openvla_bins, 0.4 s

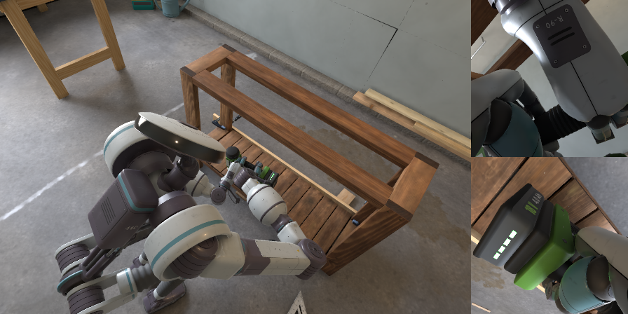R 140 37 1491, 44 -66 61, -17 61 77, 0, tips 22 68 147, 30 79 154, 6 71 153. L 46 32 1514, 42 -40 82, -21 83 51, 21, tips 22 -29 153, 23 -83 153, 8 -57 79. Base. Camera 1585, 6 -59 -80

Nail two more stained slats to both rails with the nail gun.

128 128 128 128 128 128 0 128 128 128 128 128 128 128 128 128 128 128 128 128 128 128 61 128 131 128 127 119 130 128 130 138 128 128 128
